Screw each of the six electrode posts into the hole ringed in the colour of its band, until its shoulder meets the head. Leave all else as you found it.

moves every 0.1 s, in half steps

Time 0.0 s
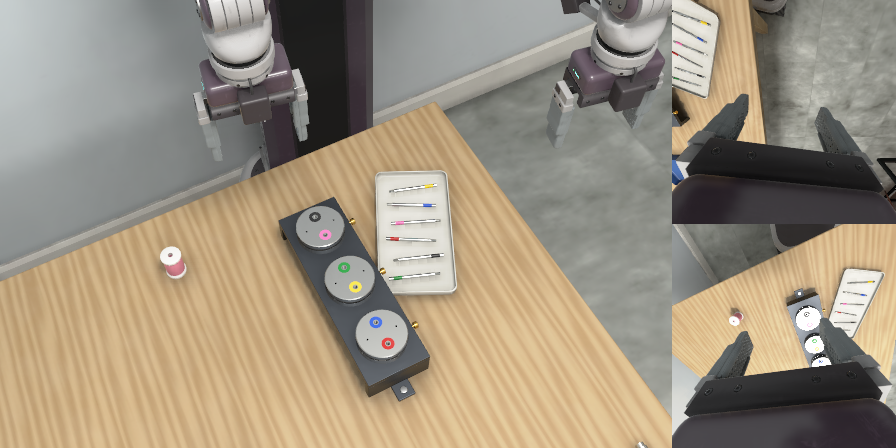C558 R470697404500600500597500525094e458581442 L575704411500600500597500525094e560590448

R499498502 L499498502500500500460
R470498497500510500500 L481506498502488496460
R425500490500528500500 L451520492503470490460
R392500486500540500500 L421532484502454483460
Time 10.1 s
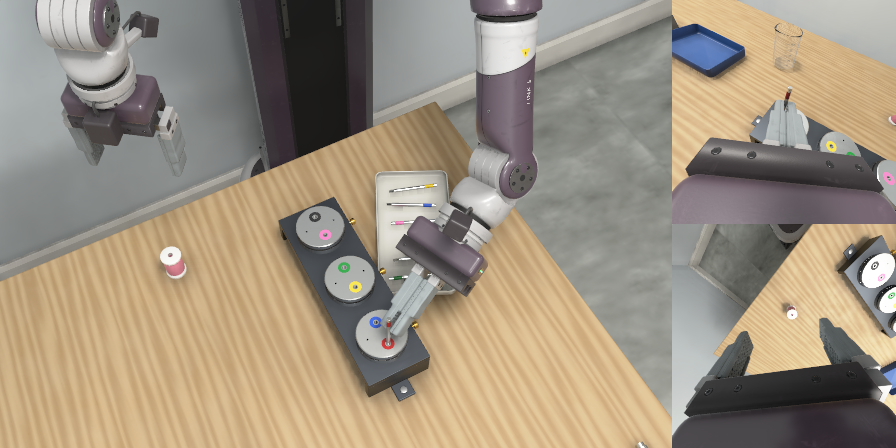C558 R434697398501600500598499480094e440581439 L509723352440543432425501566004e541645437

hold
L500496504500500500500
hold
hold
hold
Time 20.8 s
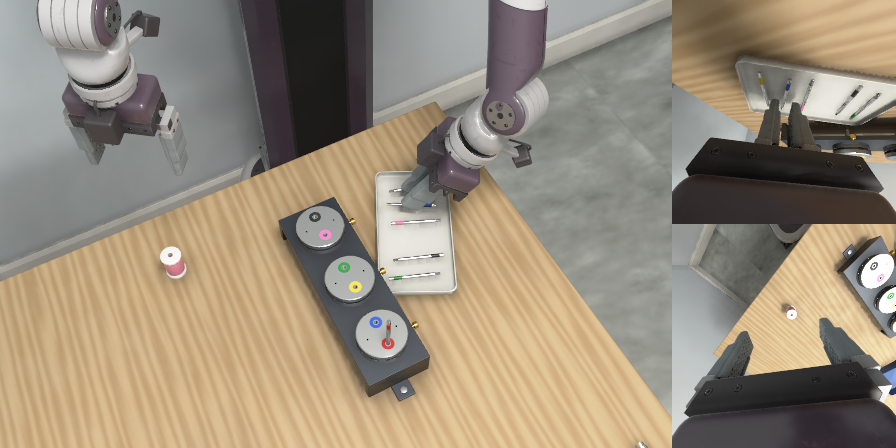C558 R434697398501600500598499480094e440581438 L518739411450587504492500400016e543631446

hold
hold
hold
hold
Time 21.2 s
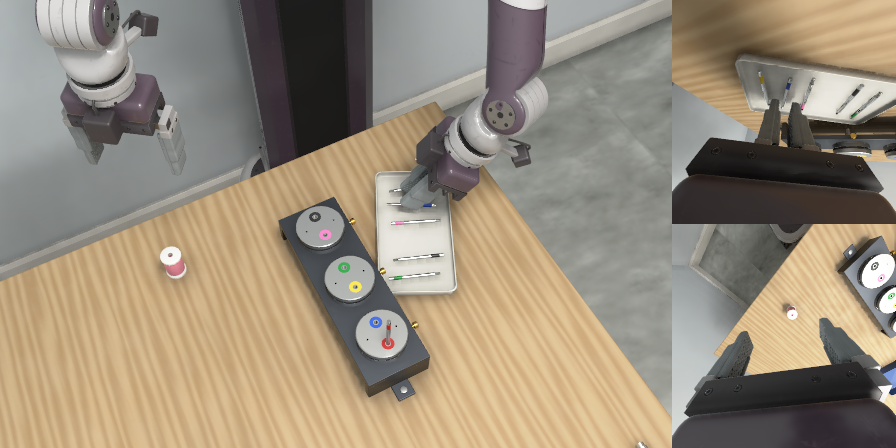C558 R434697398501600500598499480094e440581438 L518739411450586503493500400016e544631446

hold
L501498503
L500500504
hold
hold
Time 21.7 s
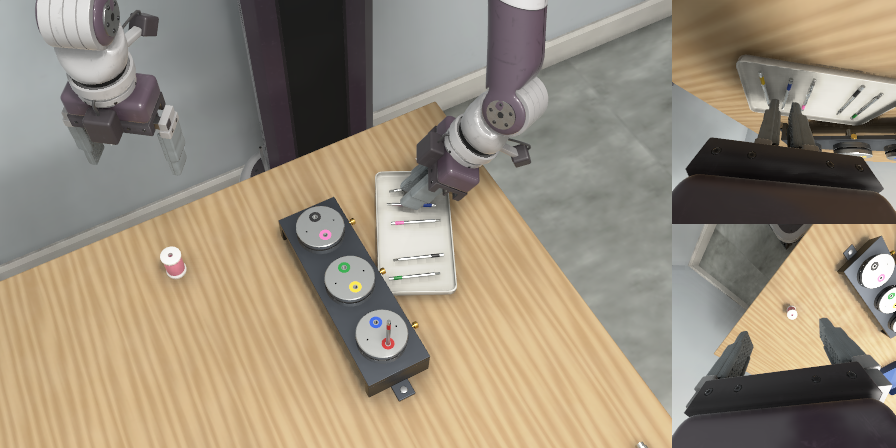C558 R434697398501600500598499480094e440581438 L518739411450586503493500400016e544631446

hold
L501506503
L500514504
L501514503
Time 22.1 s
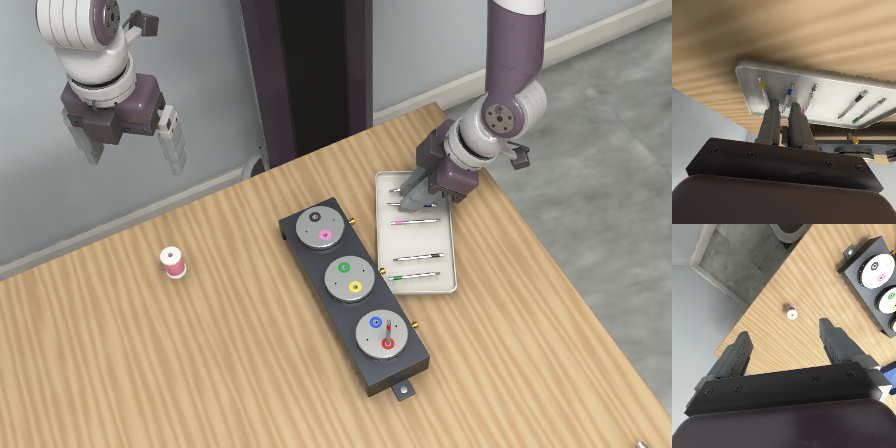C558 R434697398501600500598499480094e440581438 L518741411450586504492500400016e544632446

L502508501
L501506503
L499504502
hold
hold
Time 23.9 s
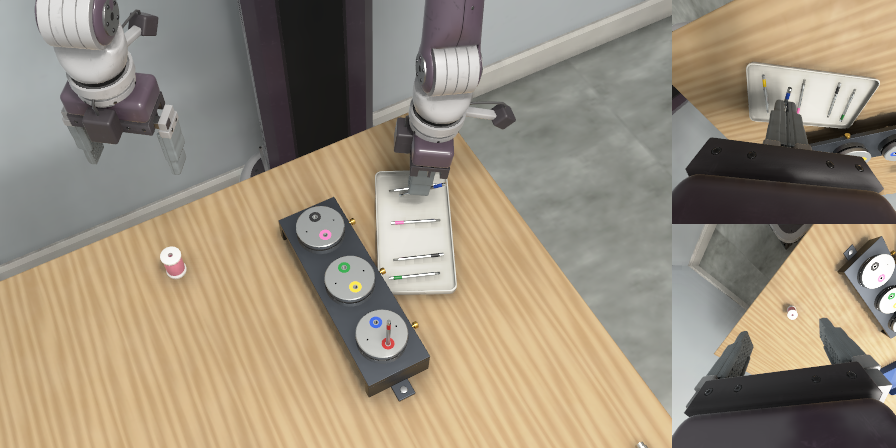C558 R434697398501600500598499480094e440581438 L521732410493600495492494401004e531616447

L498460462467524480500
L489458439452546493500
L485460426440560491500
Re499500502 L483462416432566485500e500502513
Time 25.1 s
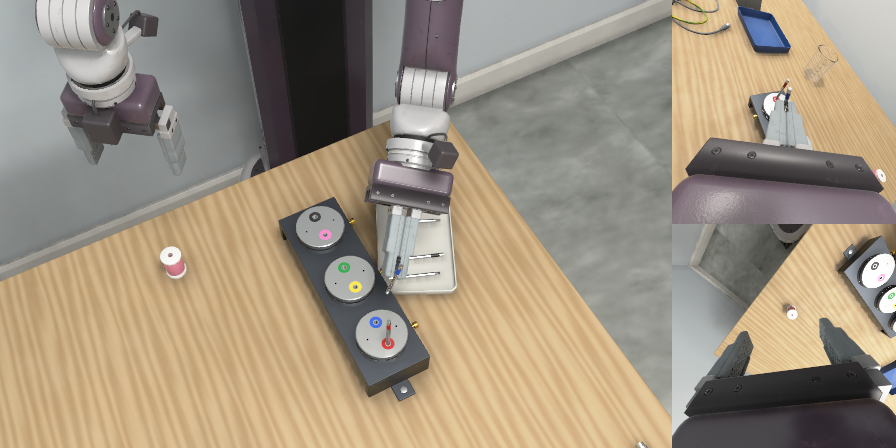C558 R434697398501600500598499480094e440581438 L510714366479548415403478511004e527626447

L481518475492544470500
L482522482493544477500
L486520487495536482500
L491516491497528488500
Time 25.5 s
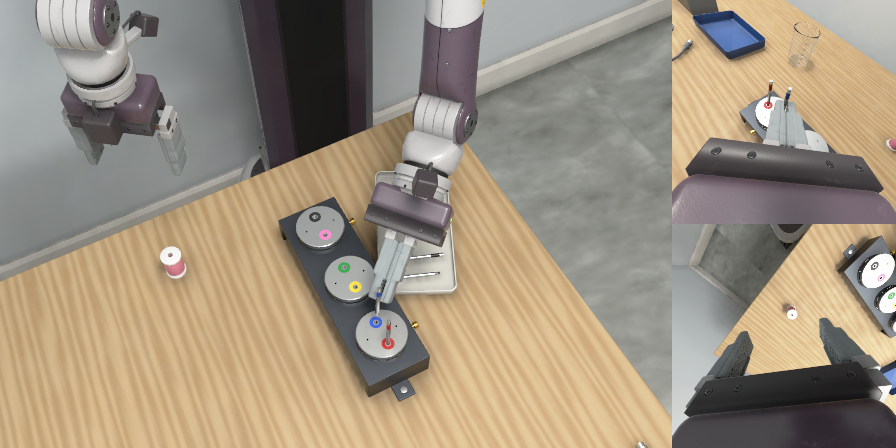C558 R434697398501600500598499480094e440581438 L505719360462549422410499543004e531632442

L495508497499516493500
hold
hold
hold
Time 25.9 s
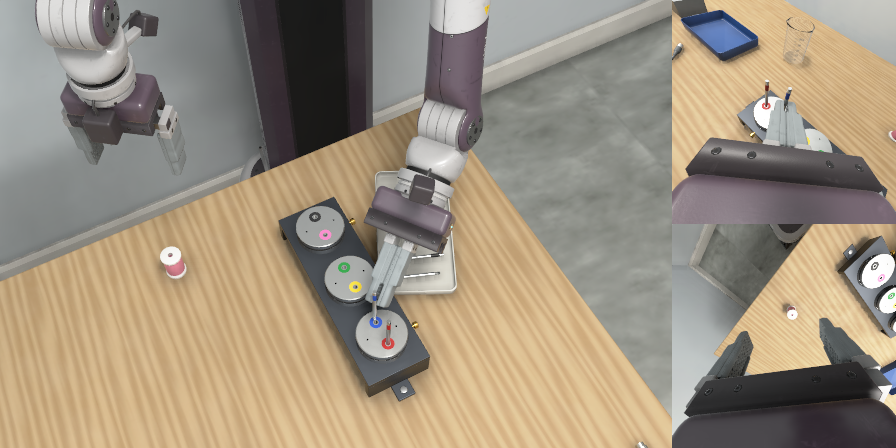C558 R434697398501600500598499480094e440581438 L505720360459550423412501547004e532633441

hold
L502498501
hold
L502496501
L502496501
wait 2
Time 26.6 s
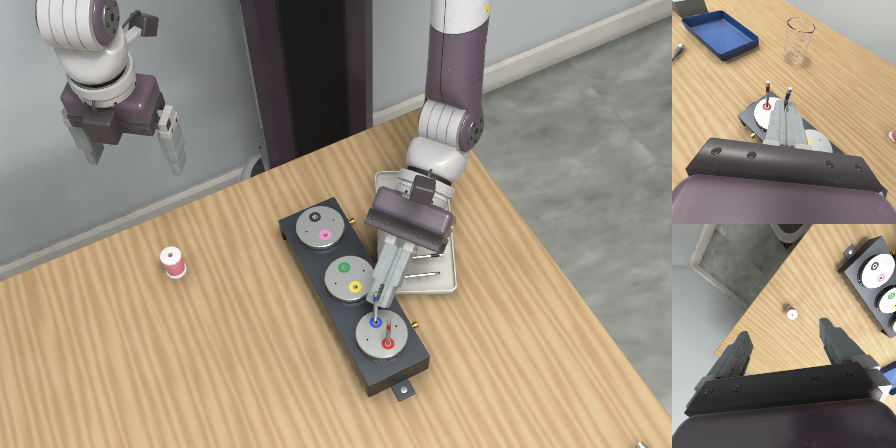C558 R434697398501600500598499480094e440581438 L505720360459550423412501547004e532633441

L502502501
L502508501499500502500
L502508501
L503504504
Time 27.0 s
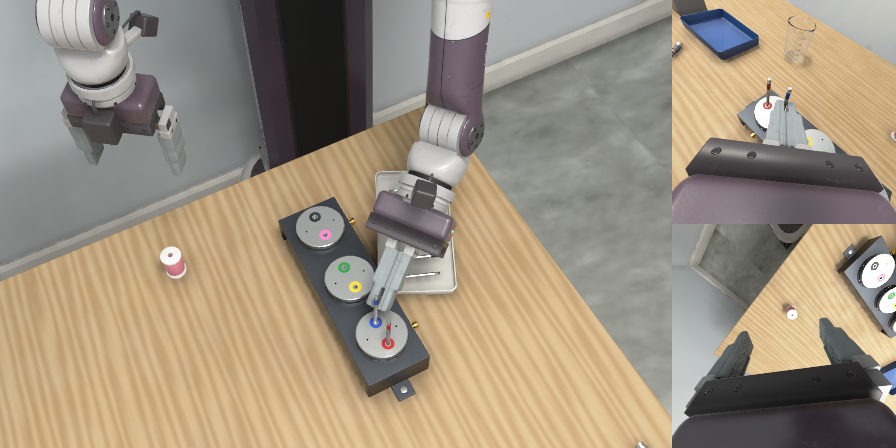C558 R434697398501600500598499480094e440581438 L505722359459549423412500547004e532635441

L503504504
L501502503498504499500
L500500500498516499500
L501498498500528500500
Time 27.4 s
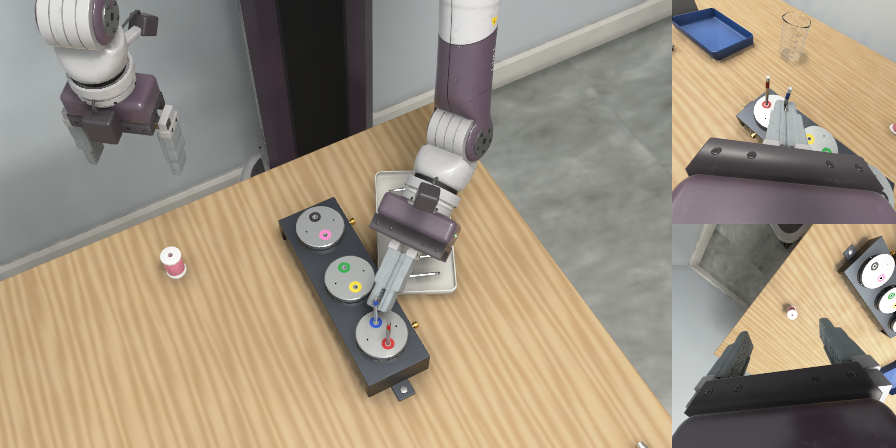C558 R434697398501600500598499480094e440581438 L505722359453549427416501555004e534636440

L503498499500534500500
L503496499500536500500
L501494498498536499500
L501492498497532501500
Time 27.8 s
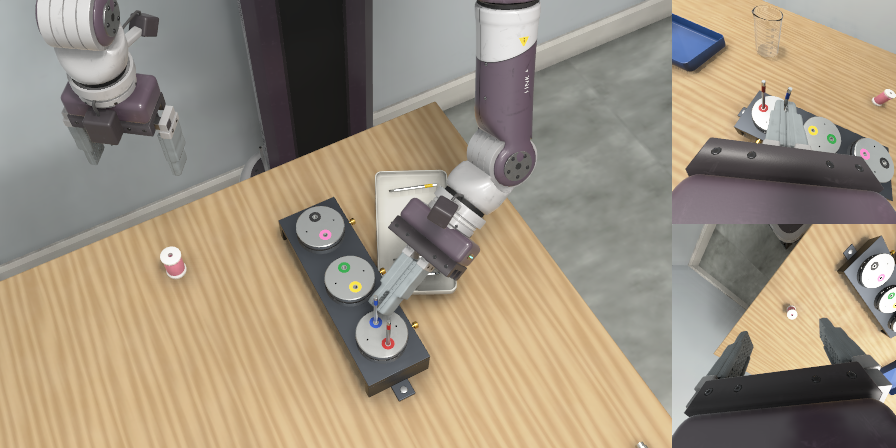C558 R434697398501600500598499480094e440581438 L506723359435550443435501576004e541638435

L503492499497518501500
hold
hold
L500492500499500502500
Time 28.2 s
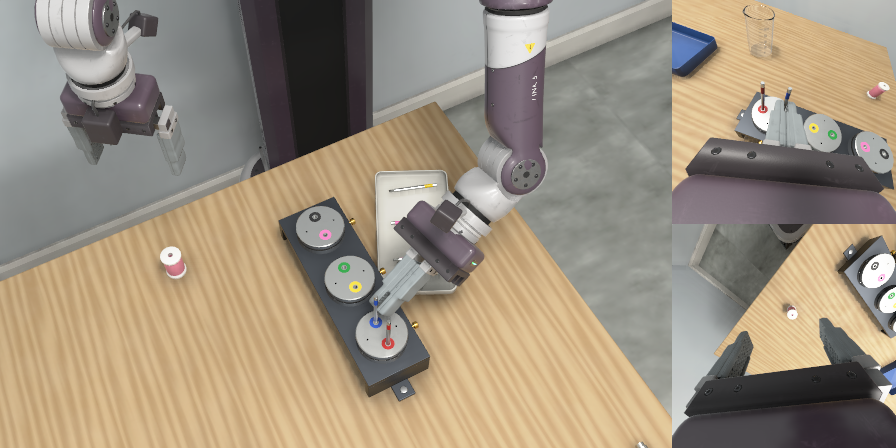C558 R434697398501600500598499480094e440581438 L506723359432550446439501579004e542640433

hold
hold
L501498503500500500500
hold
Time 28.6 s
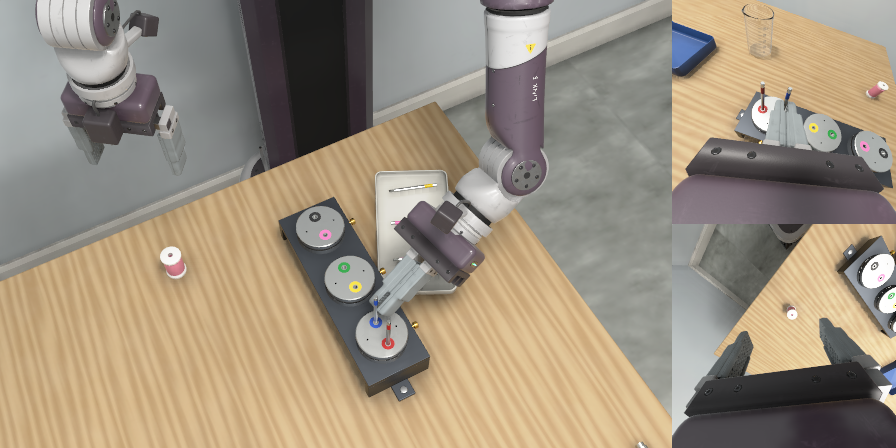C558 R434697398501600500598499480094e440581438 L506723359432551447439501579004e542639433

hold
hold
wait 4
L501498503500500500510
L501498503500500500508
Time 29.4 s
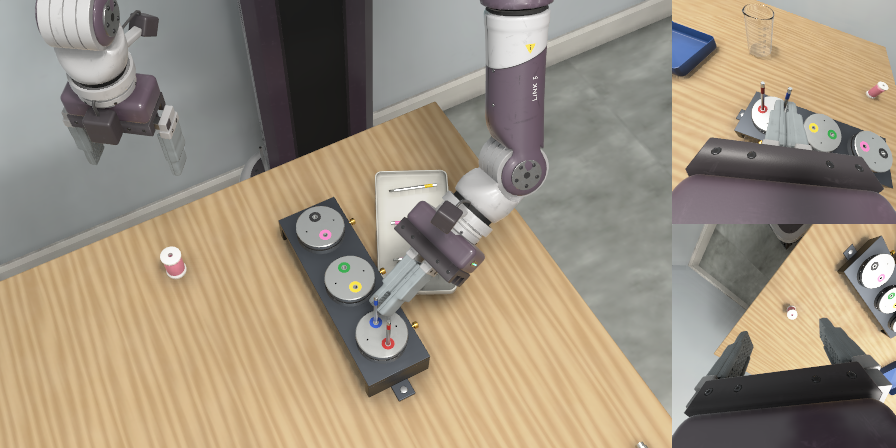C558 R434697398501600500598499480094e440581438 L506722359432551447439501579014e542640433

hold
L498496499491500509500
L493494497481500522500
L489494495476500531500
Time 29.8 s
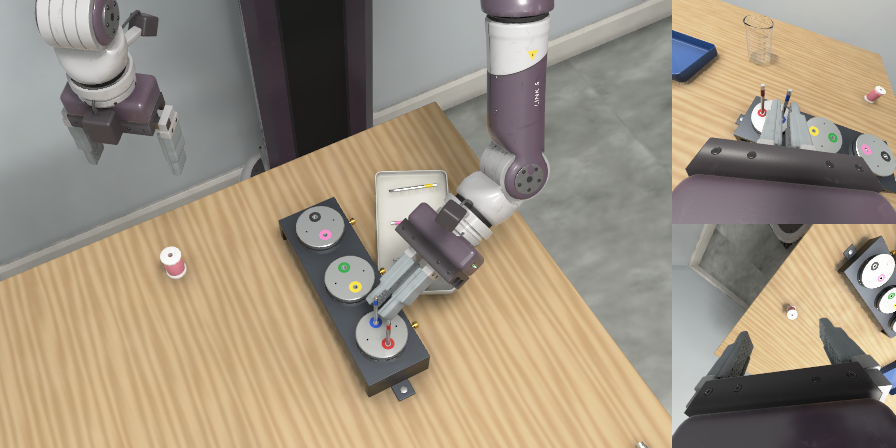C558 R434697398501600500598499480094e440581438 L505722359428542444439501579012e543644434

L489492495475500533500
L492494498480498524500
L495496506490498511500
L481496498
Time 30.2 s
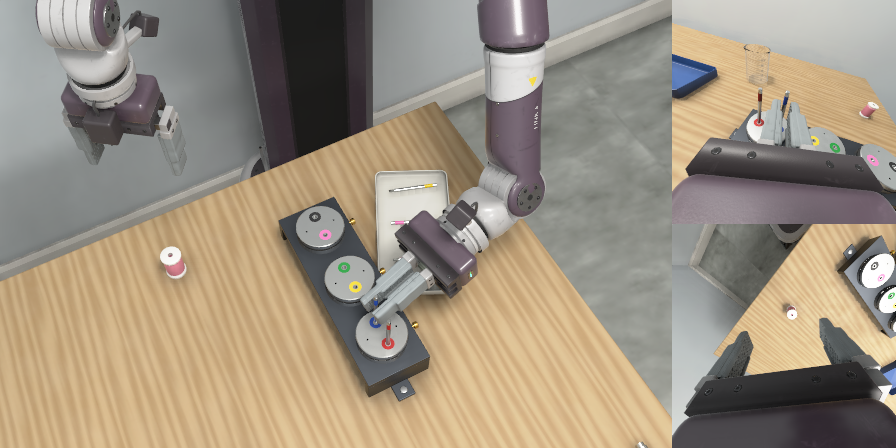C558 R434697398501600500598499480094e440581438 L503721358423522440439501579012e544654435

L462496477499500502500
L448498464
L440498458
L455498465
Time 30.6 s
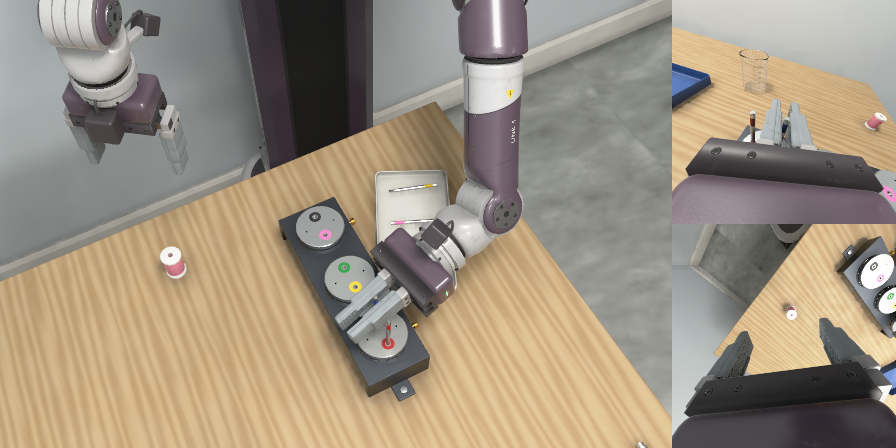C558 R434697398500600500598500480094e440581438 L493721350423521440439501579012e538659433

L486498478
L520498501
L546498529
L561498540
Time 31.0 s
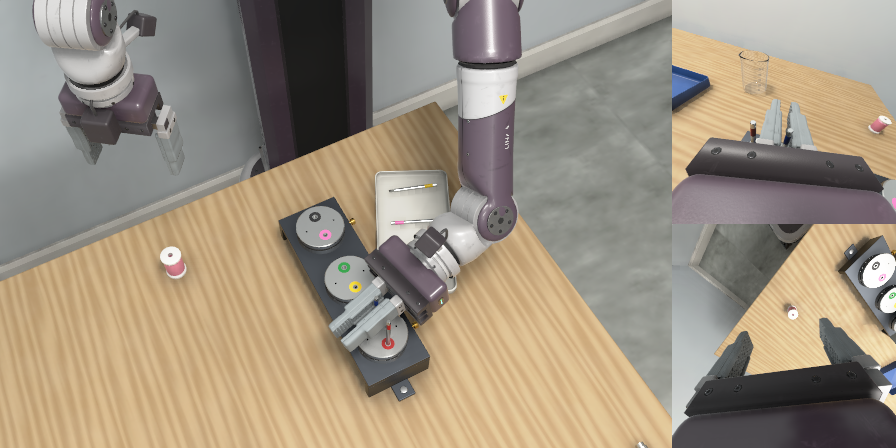C558 R433697398501600500598499479094e440581438 L495721350423521440438501579013e539659433

L563498539
L543498534
R501498503 L511496528
L480498508
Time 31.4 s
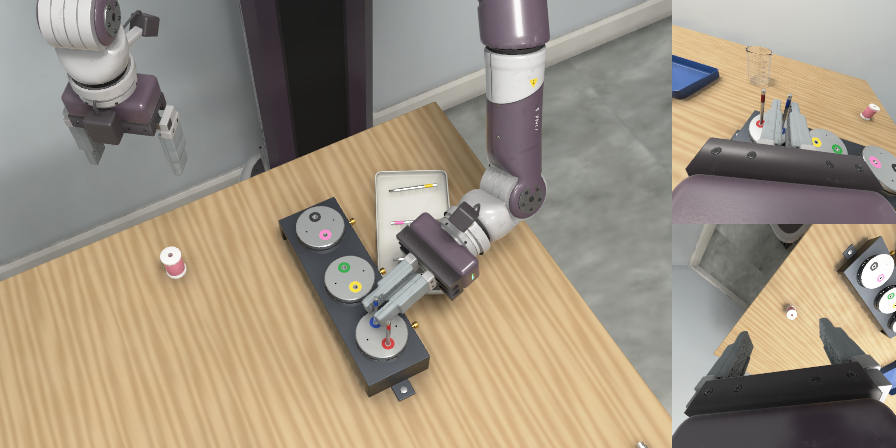C558 R434697398501600500598499480094e440581438 L503721358423521440438501579012e544655435

L460498481
R499498502 L448498464
L440498458
L457498466
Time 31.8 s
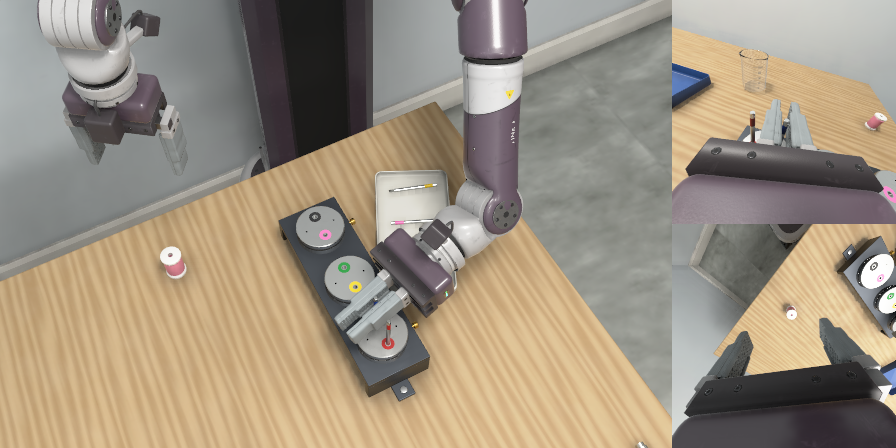C558 R434697398501600500598499480094e440581438 L495721352423521440439501579012e538659433

L486496478
L520496501
L547498527
L561498540
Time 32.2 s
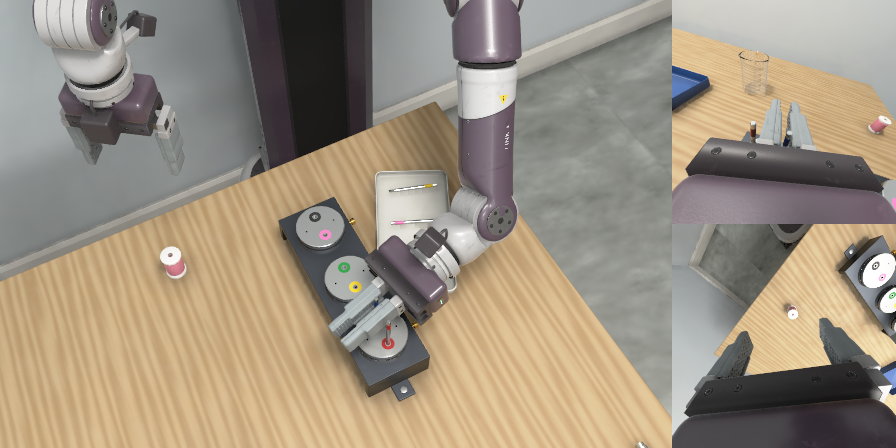C558 R433697398501600500598499479094e440581438 L495721350423521440439501579013e539660433

L563498539
R503498504 L543498534
R501498503 L513496528
L482498509
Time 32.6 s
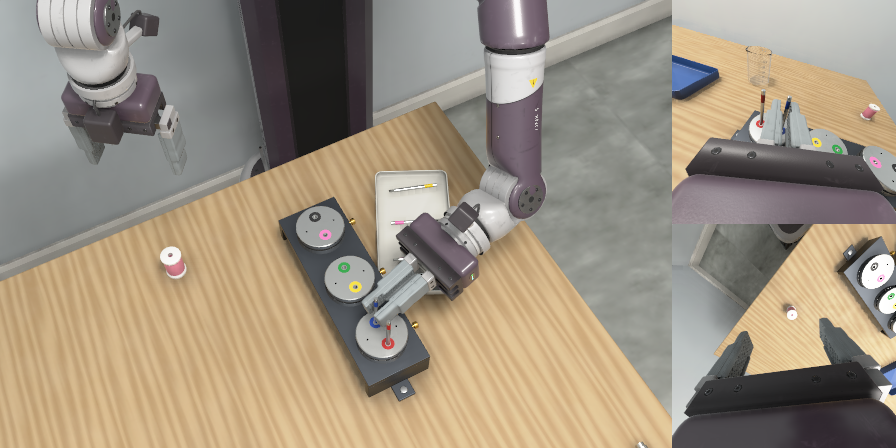C558 R434697398501600500598499480094e440581438 L503721358423521440438501579012e544655435

L460498481
R499498502 L448498464
L440498458
L457498466
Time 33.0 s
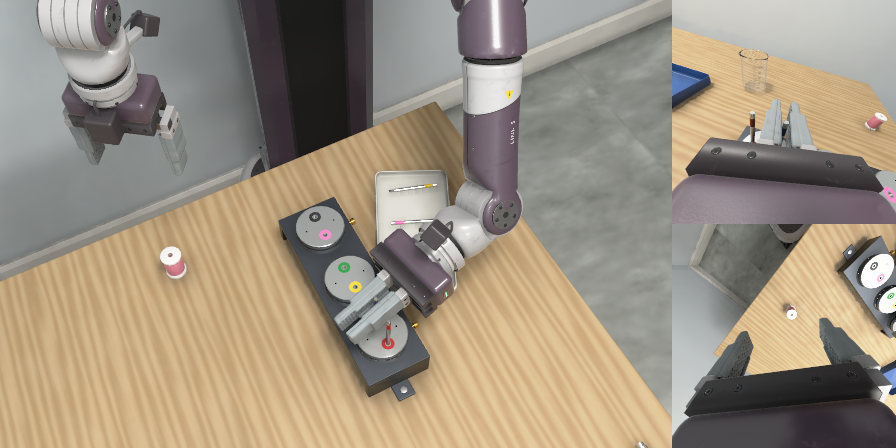C558 R434697398501600500598499480094e440581438 L493721350423521440439501579012e538660433

L488496479
L521496501
L549498528
L563498539
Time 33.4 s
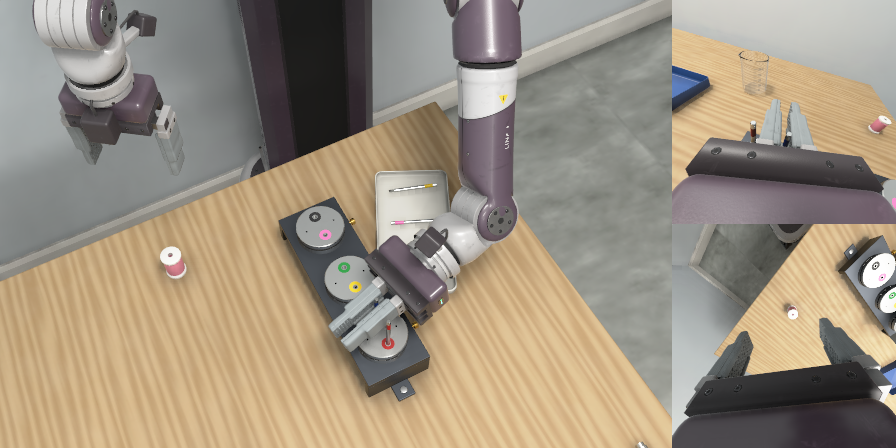C558 R433697398501600500598499479094e440581438 L495721350423521440439501579013e539660433

L563498539
R503498504 L542496533
L511496528
R499498502 L480498508
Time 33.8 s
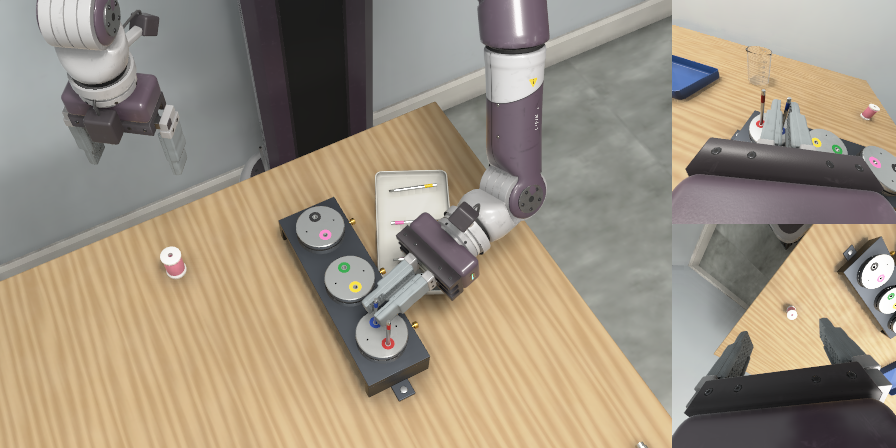C558 R434697398501600500598499480094e440581438 L503721357423521440438501579012e544655435

L460498481
R499498502 L450498465
L441498461
L455498465
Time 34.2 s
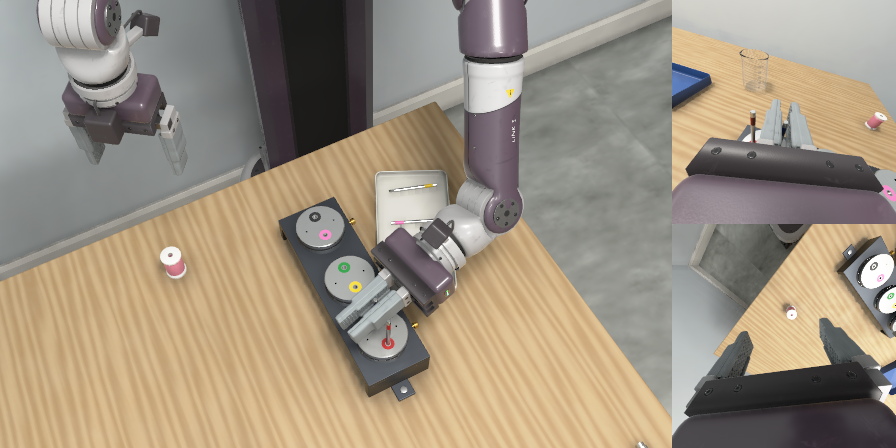C558 R434696398500600500598499480094e440581438 L493721350423521440439501579012e538659433

L484498477
L520498501
L549498528
L561496538
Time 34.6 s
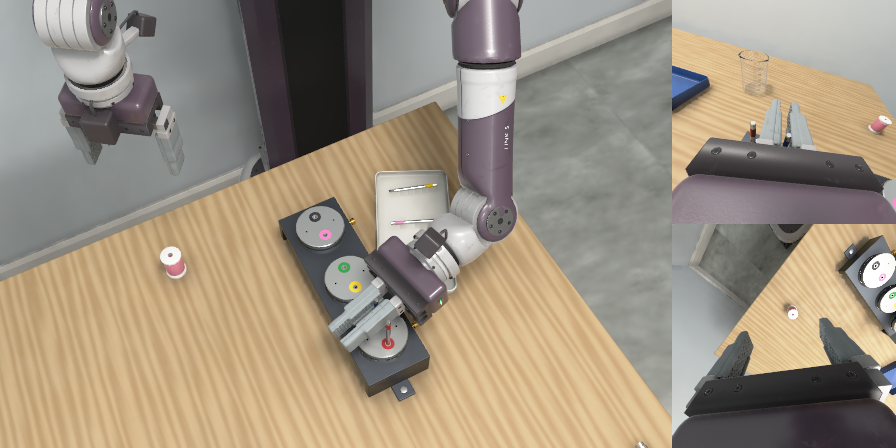C558 R433697398501600500598499479094e440581438 L494721350423521440439501579013e539660433

R505498503 L561498538
L542496529
L520498518
L502498510500498500500
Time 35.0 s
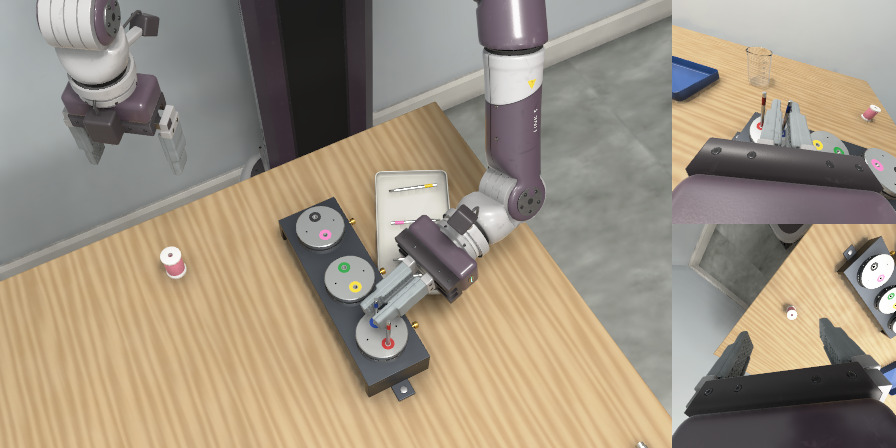C558 R434697398501600500598499480094e440581438 L503721356423521440438501579012e544656435

L499498506500492500488
L500496504500490500500
hold
L502498501500500500500
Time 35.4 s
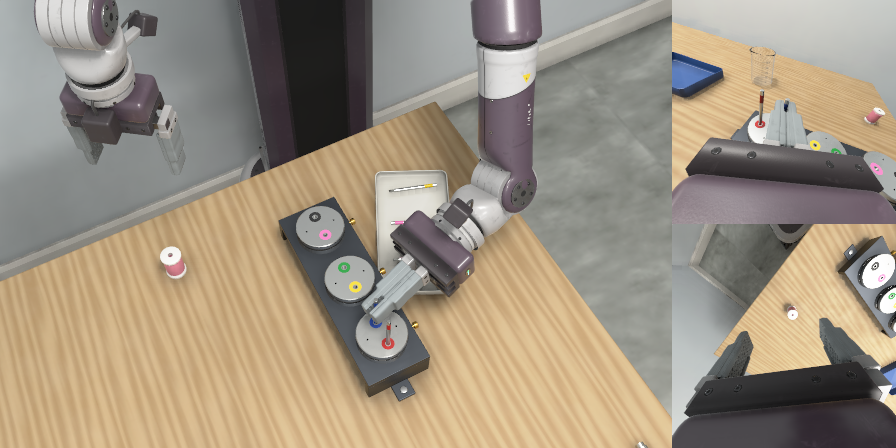C558 R434697398501600500598499480094e440581438 L502721357426521436434501575003e543654436

hold
L501498503500508500500
L499498502500522500500
L498498504500530500500
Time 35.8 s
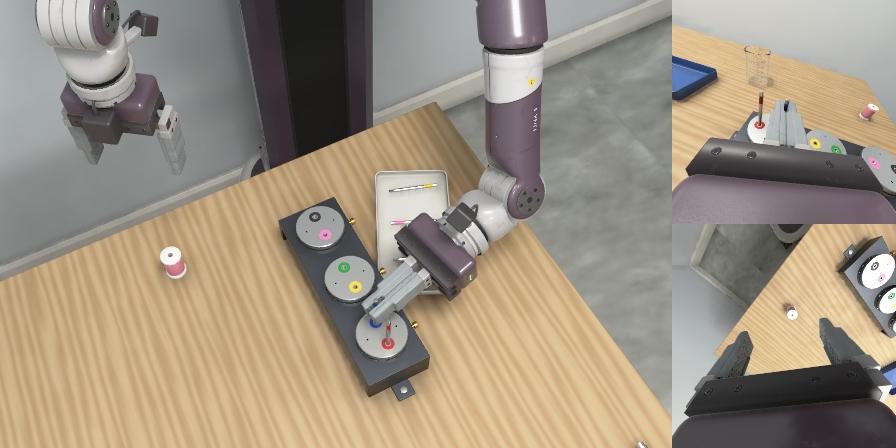C558 R434697398501600500598499480094e440581438 L502721357421521443442500581004e544657434

L498498504499530502500
L498498504497528501500
L498498504498528499512
L500498504500522500500
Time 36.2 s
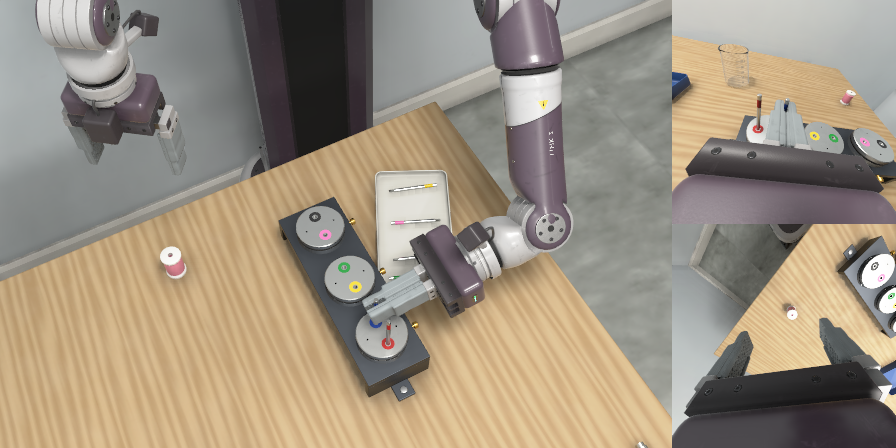C558 R434697398501600500598499480094e440581438 L502721357410522463462501593008e547666432

hold
hold
hold
hold
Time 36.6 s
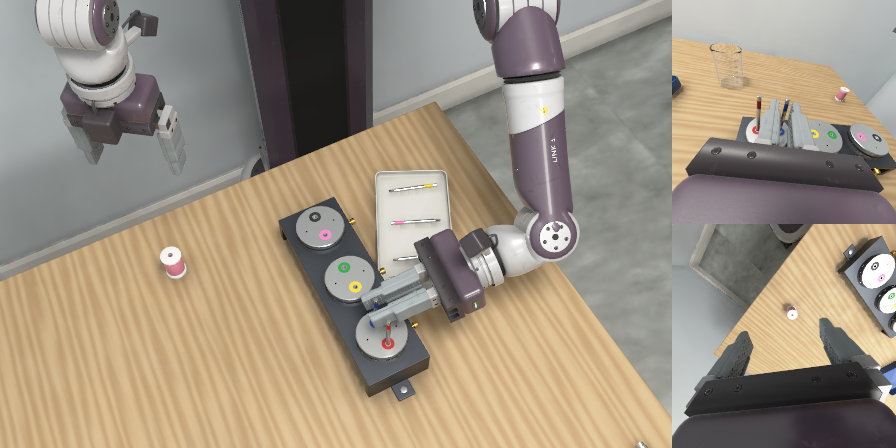C558 R434697398501600500598499480094e440581438 L502721358408521467466500594016e548669432

hold
L523492509
L543486516500496500500
L541484511507478495500
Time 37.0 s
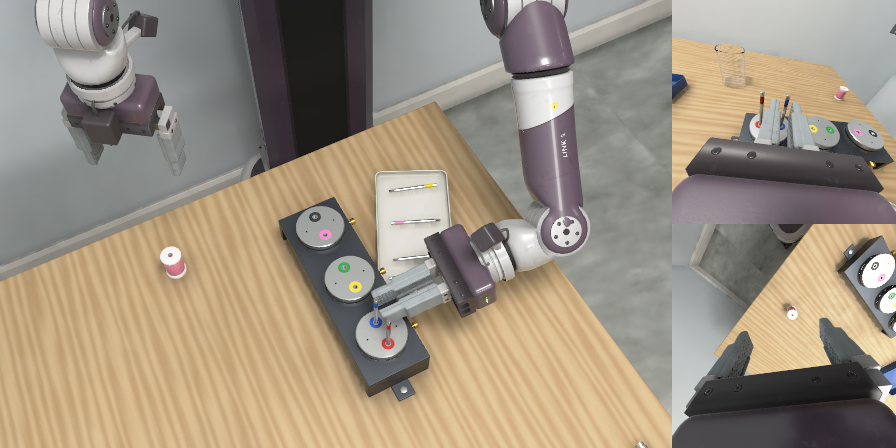C558 R434697398501600500598499480094e440581438 L507720359409521465464500593016e550665432

L530486501516456490500
L528488493523432489500
Re500502500 L528492491529414490500e451386528
L529496496530406497500
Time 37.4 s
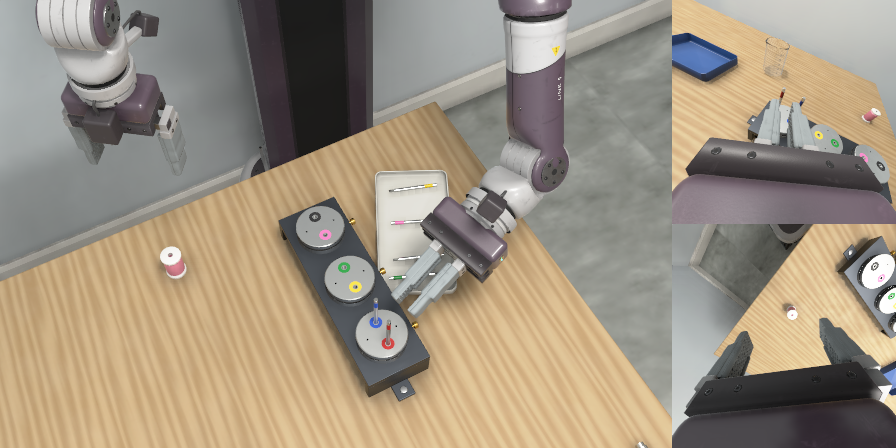C558 R434697398501600500598499479094e440581438 L513717357436535431425491565016e546641437

L530498501528406502500
L528500507526414515500
L524500509523424531500
L519502511523436549500
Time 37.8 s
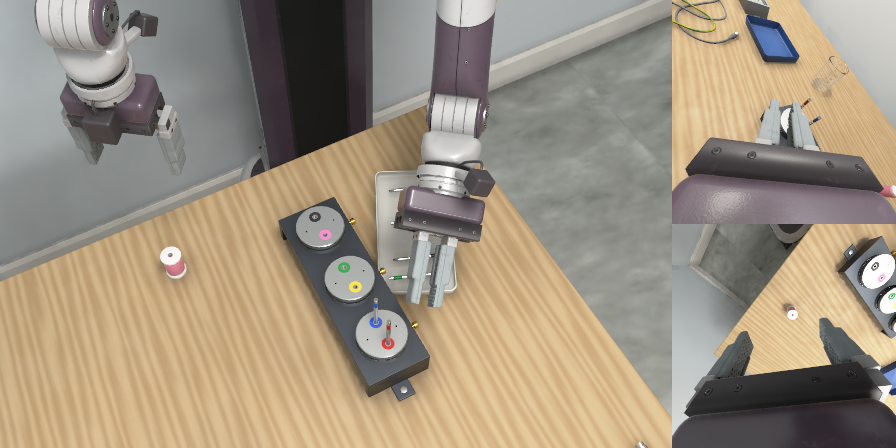C558 R434697398501600500598499480094e440581438 L519717357482546413404471504016e532631443

L511502514525448563500
L507504519527450573500
L506504525529446578500
L503506530533442578500
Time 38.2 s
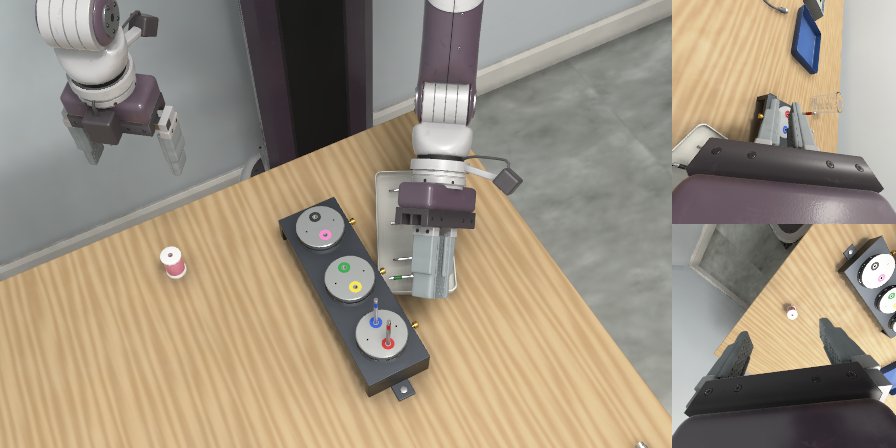C558 R434697398501600500598499480094e440581438 L520718361489555417432435466016e531626444

L503504530534438576500e498476513
Re501504503 L502504532534434572500e497476510
L501506534535432570500
L499506535534428567500
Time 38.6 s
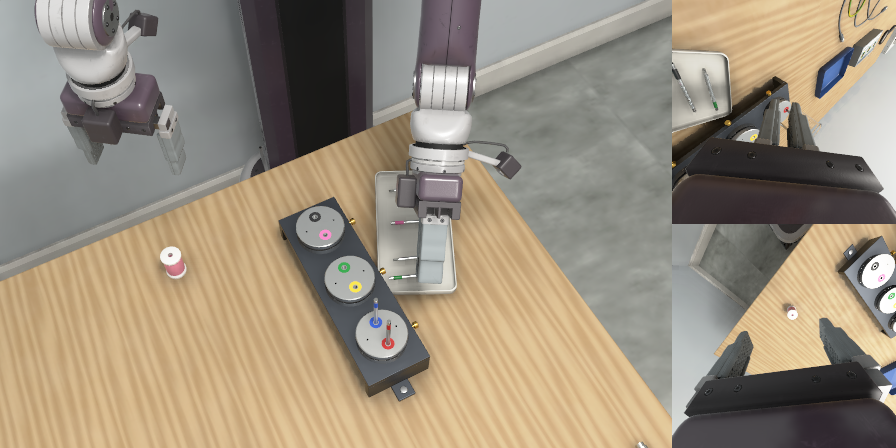C558 R434697398501600500598499480094e440582439 L521720368491571430511431429016e530620445

L500508538536426564500
L500508538536422559500
L500506538536420555500
L498506537532426544500
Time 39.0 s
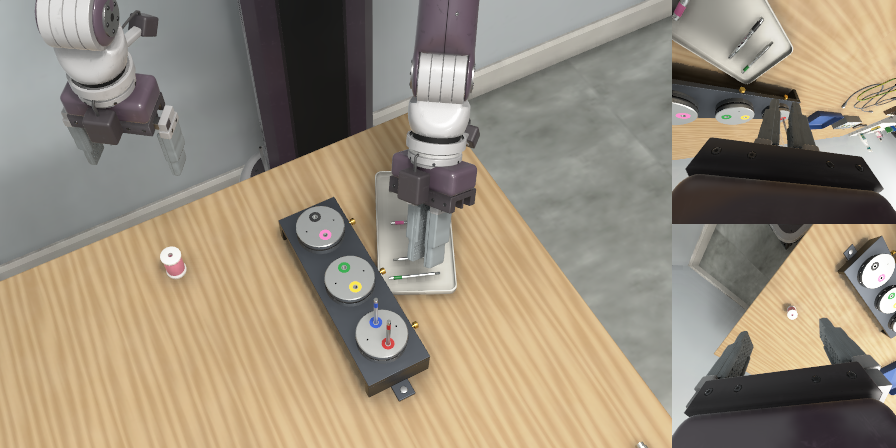C558 R434697398501600500598499480094e440582439 L520722376492584446576470443016e530616445

L499504530527434535500
L496504527525440532500
L498502523521450526500
L499502521516458517500
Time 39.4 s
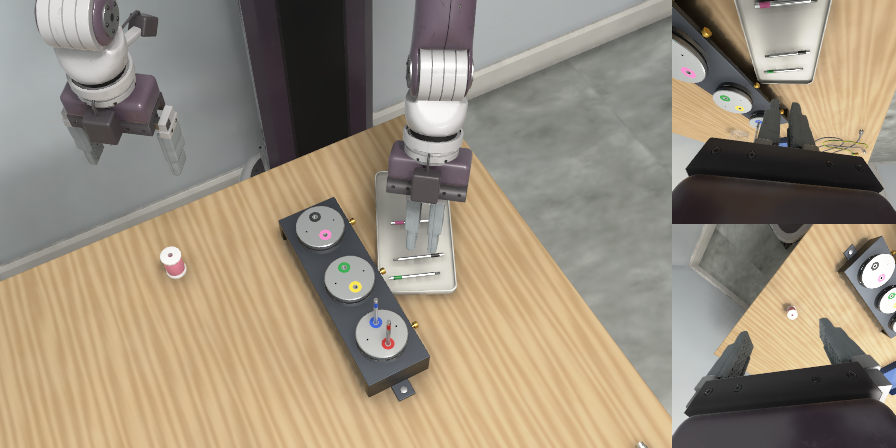C558 R434697398501600500598499480094e440582439 L520723382493591459598499482016e529614446

L499502520515462514500
L498502517515462514500
L500502518514462513500
L500502518513466511500
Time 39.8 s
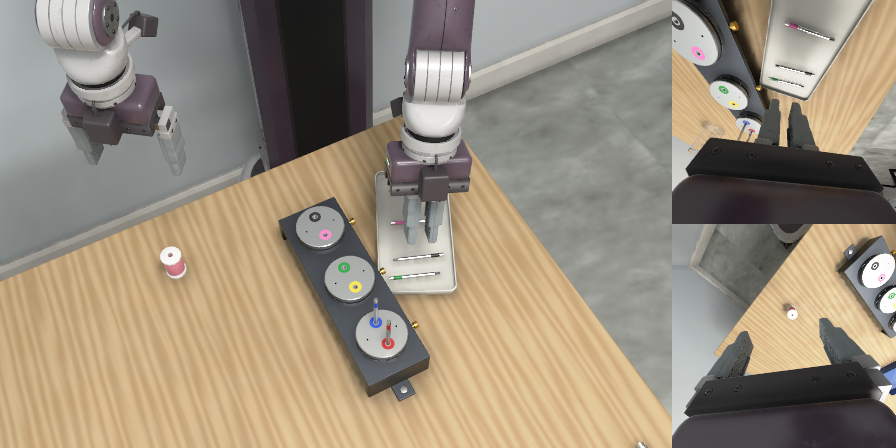C558 R434697398501600500598499480094e440582439 L520724386494594468599510513016e528612443

L499500515510474507500
L500500509505486503500
Le486454413
Le487454416
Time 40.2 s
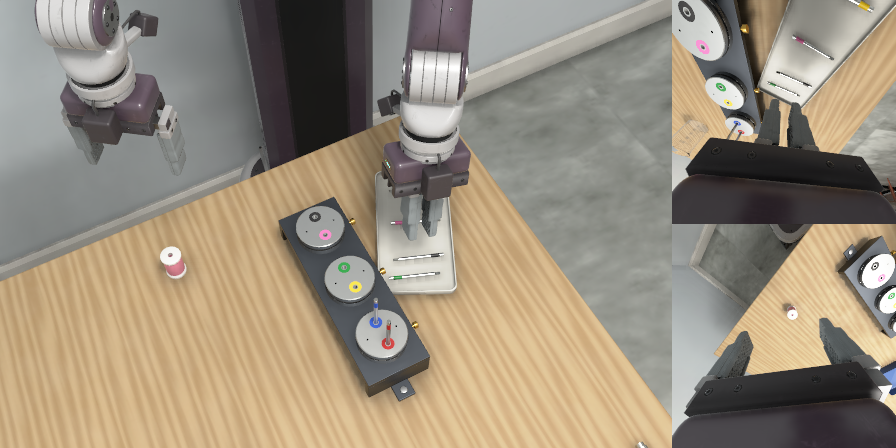C558 R434697398501600500598499480094e440582439 L519724387495596472596512526016e528612442

Le487454416
Le487454416
Le487454416
Le487454416
Le487454416
Le487454416
Le487454416
Le487454416
Le487454416
L501498503e487454416
Le487454416
Le487454416
Le487454416
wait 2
L502508514504478500500
L502516523510456498500
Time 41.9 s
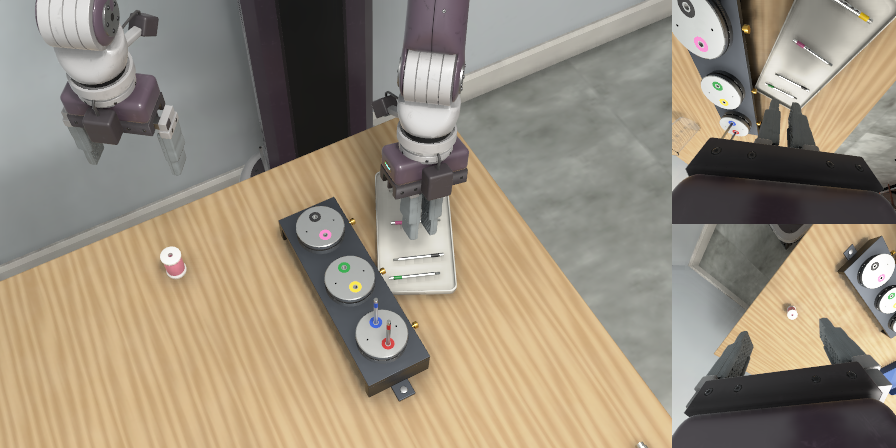C558 R434697398501600500598499480094e440582439 L520725389499597474592511537016e527612442

L502522528512438493500
L505528531512424488500
L505530536508416484500
L506530538502412481500
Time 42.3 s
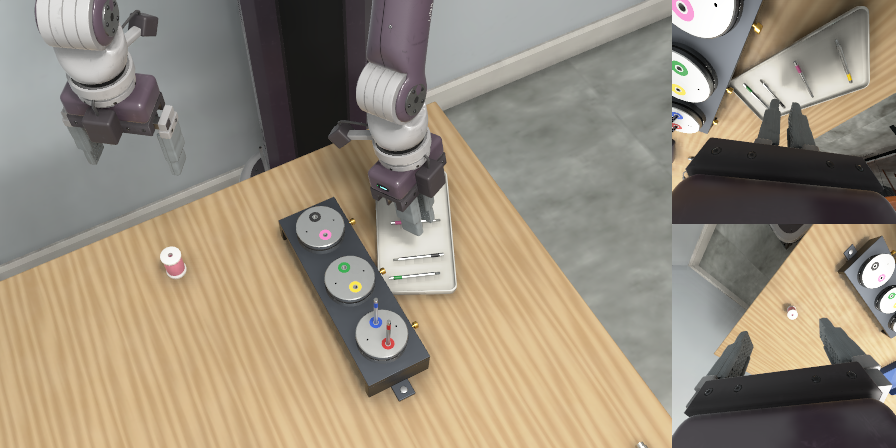C558 R434697398501600500598499480094e440582439 L521732396520597487557499582016e521620443

L506530538499416479500
L505528536495424478500
L505522531491436478500
L504518524492450480500
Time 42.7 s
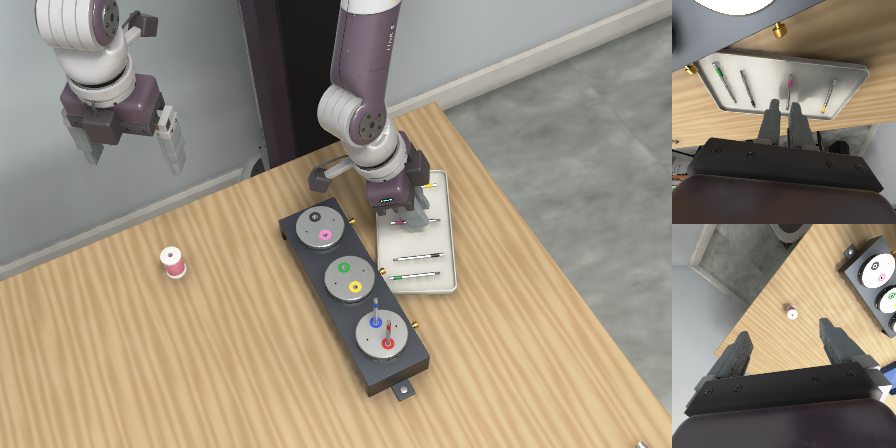C558 R434697398501600500598499480094e440582439 L521737402538592498510498599016e514630444

L502510514494472488500
L501502507497490496500
hold
hold
hold
